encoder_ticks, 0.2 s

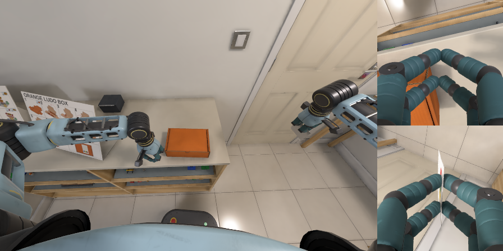R joints 55 73 -53 100 57 -91 -90, 501 -475 1010, 21 -35 -91, -33 85 -40, 0, tips 19 -3 131, 19 8 131, -19 6 130, -19 -5 130. L joints 77 57 -97 127 73 -80 -26, 359 177 917, 0 0 -100, 13 99 0, 0, tips 18 7 130, 19 -6 131, -19 -8 130, -19 5 130. Torso joints 753. Base. Head 4 52. Camera 129 4 1446, 62 4 -79, 7 -100 0
2669,2878,1442,3183,2696,1015,1027,0,19,-3,131,19,8,131,-19,6,130,-19,-5,130,2921,2699,945,3492,2879,1136,1755,0,18,7,130,19,-6,131,-19,-8,130,-19,5,130,753,0,0,2048,2093,2636

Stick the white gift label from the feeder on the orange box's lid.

2621,2906,1418,3376,2600,1070,1097,0,19,8,125,19,-12,120,-19,-10,120,-19,10,123,2940,2659,957,3431,2912,1127,1609,0,18,5,130,19,-3,129,-19,-5,129,-19,1,129,753,0,0,2048,2093,2636
